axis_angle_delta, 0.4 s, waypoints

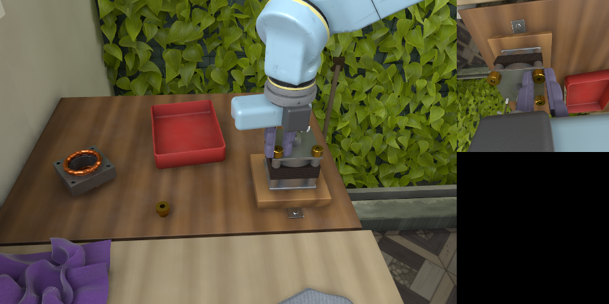R 506 -229 107, 0 0 -100, 99 13 0, 16. Camera 618 214 463, -5 -77 -63, -100 6 1

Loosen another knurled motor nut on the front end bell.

position: 0.0 -0.3 0.0; rotation: 0.01 -0.01 1.00 18.0; gripper: 0.0
